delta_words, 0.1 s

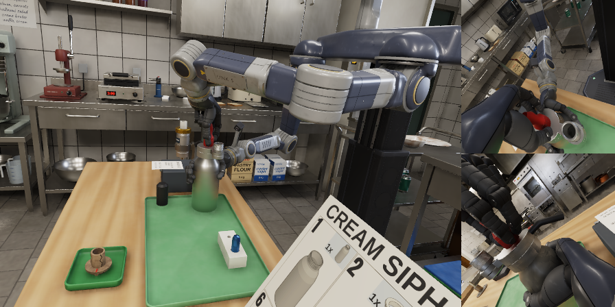R -41 309 757, 1 18 -98, -100 -2 -1, 62, tips 15 10 124, 21 92 126, 5 83 125, -13 89 121, -27 96 107. L -41 212 783, 0 100 1, -30 1 -95, 29, tips 22 -24 124, 23 -71 125, 5 -65 125, -10 -42 57, -22 -42 51. Base. Camera 1266, 3 30 95, 100 -9 0

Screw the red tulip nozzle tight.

R down 3 tipright 1 close 15t498525498i500493501m500498500r500500500l501491503 L near 1 tipaway 0 open 7t495504501i500500501m501494501r500500505l501502505 B500500500
